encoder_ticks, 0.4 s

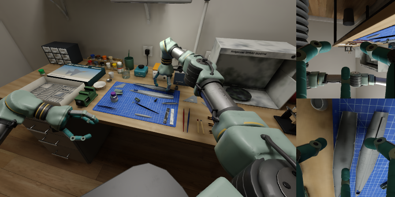R joints 90 36 -86 29 -131 113 28, 631 -470 46, 0 0 -100, -31 95 0, 74, tips 0 -45 147, 39 22 147, -39 23 147. L joints 63 21 -50 77 -103 109 19, 489 -8 85, -40 -75 -53, 89 -17 -42, 58, tips 0 37 146, 32 -19 147, -32 -19 147. Torso joints 198. Camera 101 -44 494, 67 -39 -64, -50 -87 0
3075,2455,1074,2378,561,3329,2367,74,0,-45,147,39,22,147,-39,23,147,2770,2288,1475,2926,881,3290,2260,58,0,37,146,32,-19,147,-32,-19,147,198

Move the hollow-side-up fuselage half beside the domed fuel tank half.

3081,2427,1052,2345,582,3323,2157,74,0,-45,146,39,22,147,-39,23,147,2770,2288,1475,2926,881,3290,2260,59,0,37,146,32,-19,147,-32,-19,147,198
